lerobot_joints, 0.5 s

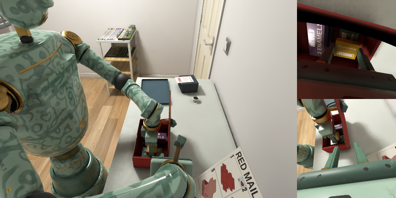R joints 63 41 -48 72 139 -98 -41, 549 -197 1043, -1 78 -62, 100 1 0, 39. L joints 59 -6 -62 67 88 -124 102, 475 -49 907, -1 0 -100, 1 -100 0, 59. Torso joints 378. Base. Camera 529 -556 1552, -10 79 -60, 99 11 -3
{"right_j1.pos": 62.6, "right_j2.pos": 41.4, "right_j3.pos": -48.1, "right_j4.pos": 72.5, "right_j5.pos": 139.4, "right_j6.pos": -97.8, "right_j7.pos": -40.8, "right_grip.pos": 36, "left_j1.pos": 59.2, "left_j2.pos": -5.5, "left_j3.pos": -61.8, "left_j4.pos": 66.6, "left_j5.pos": 87.8, "left_j6.pos": -124.0, "left_j7.pos": 102.4, "left_grip.pos": 53, "t1.pos": 378.2, "forward.pos": 0.0, "left.pos": 0.0, "turn_left.pos": 0.0}

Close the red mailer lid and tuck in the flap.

{"right_j1.pos": 62.6, "right_j2.pos": 41.4, "right_j3.pos": -48.1, "right_j4.pos": 72.5, "right_j5.pos": 139.4, "right_j6.pos": -97.7, "right_j7.pos": -40.8, "right_grip.pos": 36, "left_j1.pos": 57.9, "left_j2.pos": -5.8, "left_j3.pos": -62.2, "left_j4.pos": 64.7, "left_j5.pos": 84.7, "left_j6.pos": -120.6, "left_j7.pos": 98.9, "left_grip.pos": 67, "t1.pos": 378.2, "forward.pos": 0.0, "left.pos": 0.0, "turn_left.pos": 0.0}
